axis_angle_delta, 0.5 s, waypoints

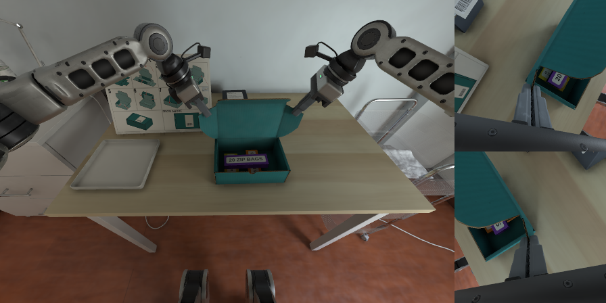R 539 -212 933, 16 42 -90, 95 -32 2, 2. L 533 63 933, 17 -41 -90, -94 -35 -2, 2. Base. Head 0 48. Camera 119 0 1215, 67 0 -74, 0 -100 0

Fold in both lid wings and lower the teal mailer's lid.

right position: -2.0 1.3 -0.2; rotation: 0.03 -0.04 -1.00 35.2; gripper: 0.0
left position: -2.0 -1.4 -0.2; rotation: -0.03 -0.04 1.00 35.2; gripper: 0.0
base: 0.0 0.0 0.0
